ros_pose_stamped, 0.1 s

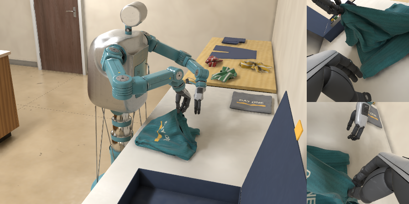R 423 -218 198, -12 -16 -98, 60 77 -21, 1, tips 14 35 125, 20 51 125, 7 52 127. L 469 30 101, 0 -1 -100, -18 98 -1, 36, tips 15 -21 124, 21 -72 126, 4 -72 125. Base. Camera 745 -1740 890, -27 88 -39, 95 30 1
right_pose: {position: {x: 0.4234, y: -0.2177, z: 0.1976}, orientation: {x: -0.321, y: -0.941, z: 0.099, w: 0.032}}
right_gripper: {position: 0.0011}
right_thumb: {thumb_x: 0.0137, thumb_y: 0.0354, thumb_z: 0.1249}
right_index: {index_x: 0.0203, index_y: 0.0508, index_z: 0.1251}
right_middle: {middle_x: 0.0075, middle_y: 0.0522, middle_z: 0.1268}
left_pose: {position: {x: 0.4695, y: 0.0305, z: 0.1005}, orientation: {x: 0.088, y: -0.996, z: 0.003, w: 0.002}}
left_gripper: {position: 0.0359}
left_thumb: {thumb_x: 0.0151, thumb_y: -0.0214, thumb_z: 0.1244}
left_index: {index_x: 0.0208, index_y: -0.0722, index_z: 0.1257}
left_middle: {middle_x: 0.0042, middle_y: -0.0725, middle_z: 0.1251}
base: {forward: 0.0000, left: 0.0000, turn_left: 0.000}

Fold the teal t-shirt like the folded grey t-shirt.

right_pose: {position: {x: 0.4232, y: -0.2177, z: 0.1974}, orientation: {x: -0.321, y: -0.941, z: 0.098, w: 0.033}}
right_gripper: {position: 0.0000}
right_thumb: {thumb_x: 0.0185, thumb_y: 0.0665, thumb_z: 0.1117}
right_index: {index_x: 0.0192, index_y: 0.0332, index_z: 0.1167}
right_middle: {middle_x: 0.0052, middle_y: 0.0394, middle_z: 0.1202}
left_pose: {position: {x: 0.4744, y: -0.0035, z: 0.0895}, orientation: {x: 0.062, y: -0.998, z: 0.007, w: 0.000}}
left_gripper: {position: 0.0362}
left_thumb: {thumb_x: 0.0153, thumb_y: -0.0211, thumb_z: 0.1244}
left_index: {index_x: 0.0207, index_y: -0.0723, index_z: 0.1257}
left_middle: {middle_x: 0.0042, middle_y: -0.0726, middle_z: 0.1251}
base: {forward: -0.0001, left: -0.0001, turn_left: 0.000}
